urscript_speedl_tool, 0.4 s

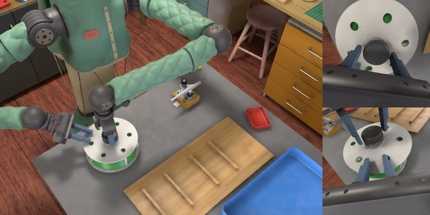R -286 1082 756, 89 45 -6, -7 0 -100, 30. L -202 1063 750, 0 100 0, 34 0 -94, 70. Camera 1168, 0 77 64, 100 0 0

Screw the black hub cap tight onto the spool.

speedl(in_tool([0.000, 0.000, 0.000, 0.00, 0.00, 0.00]), a=5) # right
rq_move(186) # right
speedl(in_tool([-0.001, 0.001, 0.002, 0.00, 0.00, 0.76]), a=5) # left
rq_move(128) # left
